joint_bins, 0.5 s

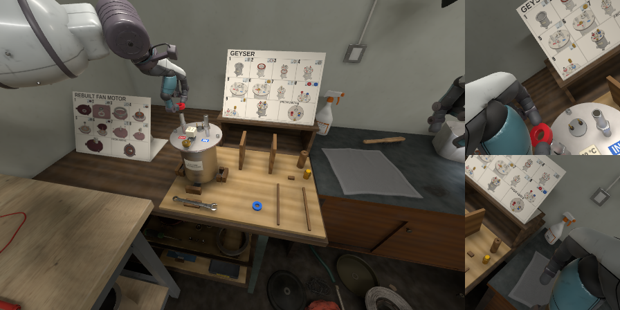R joints 131 80 -79 119 85 -76 29, 635 -385 372, 0 0 -100, 98 20 0, 20, tips 21 30 153, 23 86 155, 9 54 93. L joints 145 64 -105 114 74 -69 53, 735 294 323, 1 0 -100, -100 1 -1, 15, tips 25 -33 133, 26 -82 135, 9 -56 79. Torso joints 413. Base. Head 11 40. Camera 227 16 575, 76 14 -64, 19 -98 0

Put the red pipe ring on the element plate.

128 128 128 128 128 128 128 43 128 128 128 128 128 128 128 128 128 127 129 128 130 126 129 129 0 128 128 128 128 128 128 128 128 128 128 128 128 128 128 128
